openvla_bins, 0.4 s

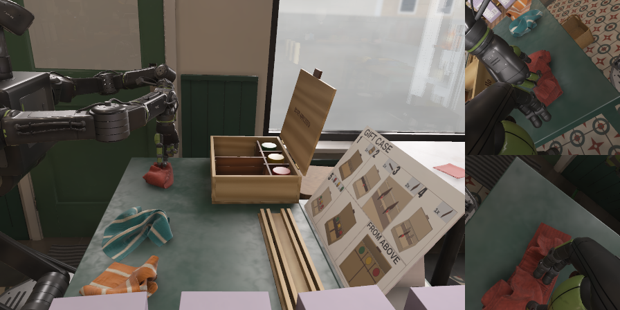R -249 25 1210, -3 98 -22, -3 22 98, 28, tips 15 25 125, 24 68 125, 7 68 125, -10 40 66, -21 39 60. L -276 -103 1374, -4 92 39, -14 -39 91, 34, tips 15 -23 124, 24 -72 126, 6 -72 125, -10 -40 66, -21 -39 60. Base. Camera 1347, 4 -92 -38

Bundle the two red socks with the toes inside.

129 114 125 148 135 130 75 128 128 128 128 128 128 128 128 128 128 128 128 128 128 128 128 128 128 128 128 128 91 128 128 128 128 128 128 128 128 128 128 128 128 128 128 128 128 128 128
